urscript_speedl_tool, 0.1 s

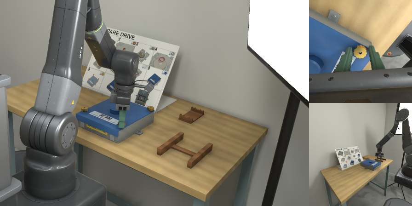R -56 643 1252, 0 100 1, 2 1 -100, 34. Base. Camera 716, 4 41 91, 100 -9 0

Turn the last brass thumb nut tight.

speedl(in_tool([0.003, 0.003, -0.002, -0.02, -0.05, -2.10]), a=5)
rq_move(177)
set_base([0.000, 0.000, 0.00])
